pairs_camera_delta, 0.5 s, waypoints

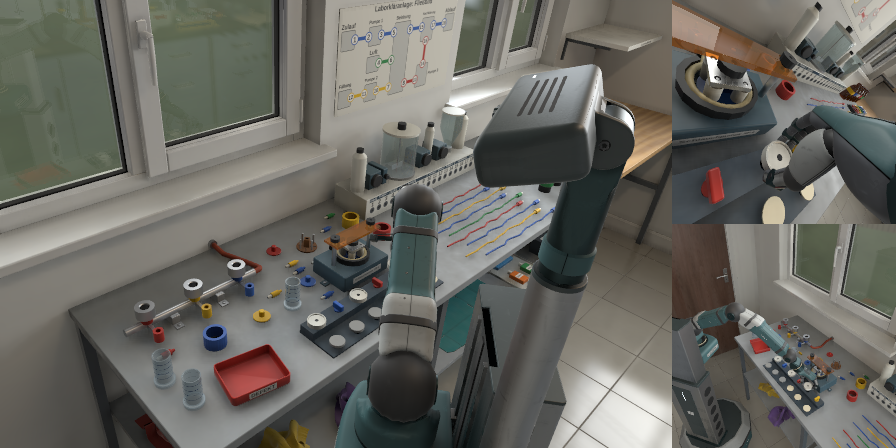R 175 114 1635, -6 85 53, 14 -52 85, 42, tips 15 17 124, 21 74 126, 4 74 125. Base. Camera 1025, 5 -85 -53

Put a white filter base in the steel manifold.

position x=-64 y=-34 z=-78 rotation rx=+0.6 ry=-4.7 rz=-3.1 grip=-15 thumb thumb_x=+2 thumb_y=+20 thumb_z=-4 index index_x=-1 index_y=-13 index_z=-3 middle middle_x=+0 middle_y=-7 middle_z=-2
